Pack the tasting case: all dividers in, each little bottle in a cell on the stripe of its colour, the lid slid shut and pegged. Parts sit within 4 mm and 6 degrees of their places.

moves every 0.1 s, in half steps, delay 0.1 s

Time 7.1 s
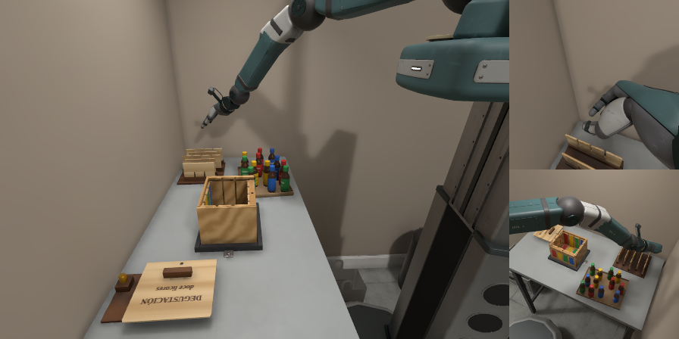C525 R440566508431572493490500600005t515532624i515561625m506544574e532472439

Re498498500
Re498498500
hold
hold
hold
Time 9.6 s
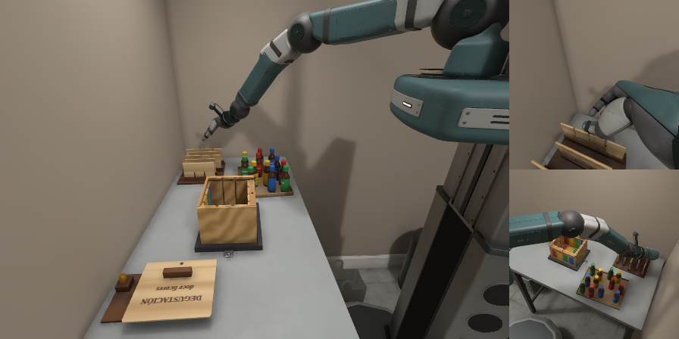C525 R440580508431572493490500600005t515532624i515561625m506544574e531486439

R500528500e500528502
Re500510502
Re500500502
Re500500502
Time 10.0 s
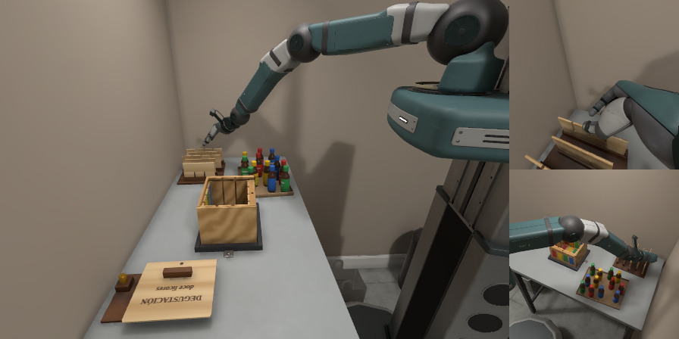C525 R440585508431572493490500600005t515532624i515561625m506544574e531492439

R500502500
hold
R500506500
R498522498
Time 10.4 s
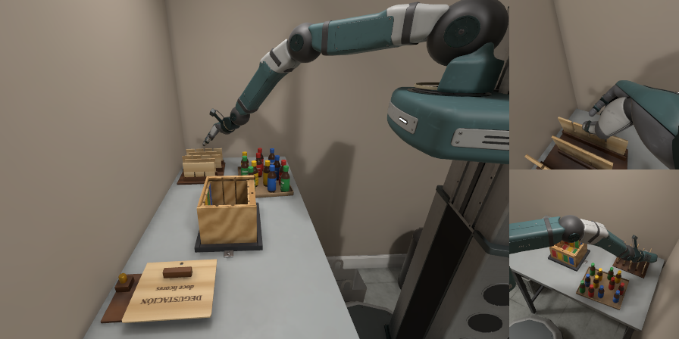C525 R440585508431572493490500600005t515532624i515561625m506544574e531492439

R496538494
R496538496
R498528498500500500500t500504500i500497500
R500518500
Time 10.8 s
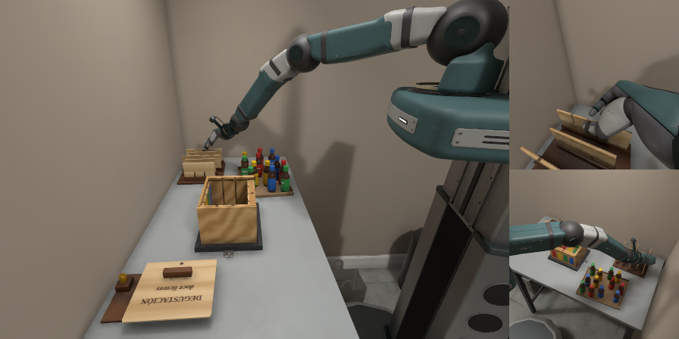C525 R439591507431572493490500599005t515532624i515561625m506544574e531498438

R502512500t500504500i500496500
Rt500504500i500496500
Ri500496500
Rt500503500i501496500
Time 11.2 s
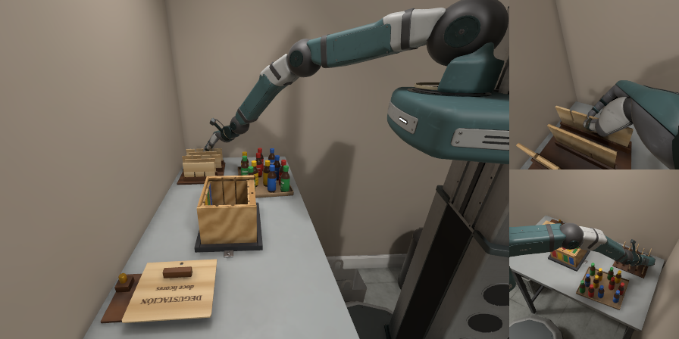C525 R440594507431572493490500599000t515537624i516556625m506544574e532501438

Rt500504500i501496500
Rt500501500i500499500
Rt500501499i500498499m500500498
Rt500503499i500497499m500500497
Ri500496499m500500497
